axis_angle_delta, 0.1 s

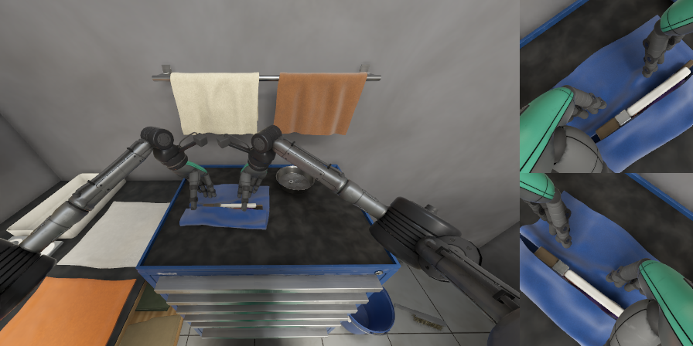R 478 53 179, -48 20 -86, 88 17 -45, 96, tips 15 -12 123, 21 104 125, 4 106 125, -13 107 121, -28 103 103. L 480 174 181, -49 -21 -85, -87 19 45, 96, tips 15 12 123, 21 -105 125, 4 -106 126, -13 -107 122, -28 -103 103. Base. Head 0 36. Camera 101 0 578, 79 0 -61, 0 -100 0

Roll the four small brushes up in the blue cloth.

right position: 0.7 0.0 -1.0; rotation: 0.08 -1.00 0.00 6.0; thumb: 0.0 0.0 0.1; index: 0.0 0.2 -0.1; middle: 0.0 0.1 0.0; ring: 0.0 0.0 0.0; little: 0.0 0.2 0.0
left position: 0.7 -0.1 -0.9; rotation: 0.00 -1.00 0.00 6.0; thumb: 0.0 0.0 0.0; index: 0.0 -0.1 0.0; middle: 0.0 0.0 0.0; ring: 0.0 0.0 -0.1; little: 0.0 0.0 0.0
base: 0.0 0.0 0.0
head: -0.1 0.0
